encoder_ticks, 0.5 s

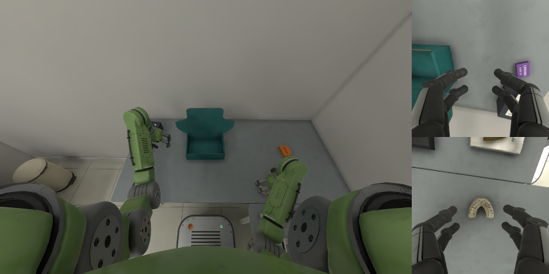R joints 31 -39 49 95 132 132 3, 305 -331 47, 0 0 -100, -14 99 0, 84, tips 18 -50 146, 18 50 147, -18 50 147, -18 -50 147. L joints 12 6 24 92 125 154 18, 520 249 137, 14 -13 -98, 0 99 -14, 48, tips 18 32 147, 18 -32 146, -18 -32 146, -18 32 146. Torso joints 762. Base. Head 0 55. Camera 104 0 798, 57 0 -82, 0 -100 0
2398,1601,2602,3128,3548,3547,2079,84,18,-50,146,18,50,147,-18,50,147,-18,-50,147,2183,2120,2319,3091,3470,3800,2257,48,18,32,147,18,-32,146,-18,-32,146,-18,32,146,762,0,0,2048,2048,2675

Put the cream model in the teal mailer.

2410,1617,2535,3126,3602,3461,2127,84,18,-50,146,18,50,147,-18,50,147,-18,-50,147,2183,2120,2318,3091,3470,3799,2257,48,18,32,147,18,-32,146,-18,-31,146,-18,32,146,762,0,0,2048,2048,2675
